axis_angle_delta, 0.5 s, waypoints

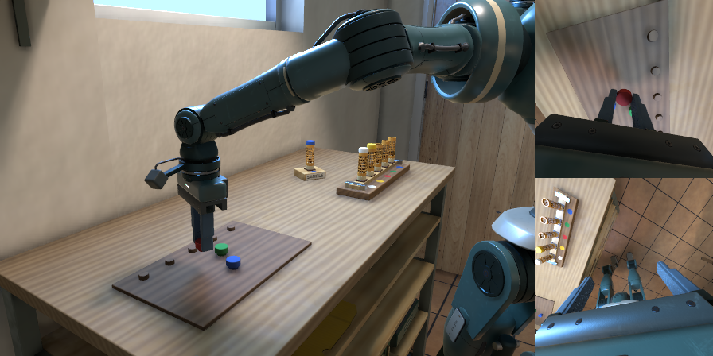R 399 -121 376, 0 0 -100, 0 -100 0, 110. L 0 698 68, 1 1 -100, 90 43 1, 26. Base. Camera -690 648 392, 95 -9 -29, -10 -100 0

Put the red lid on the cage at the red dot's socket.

right position: 0.0 0.0 0.0
left position: 16.3 -12.1 3.3; rotation: -0.02 0.01 -1.00 9.9; gripper: 2.4
base: 0.0 0.0 0.0
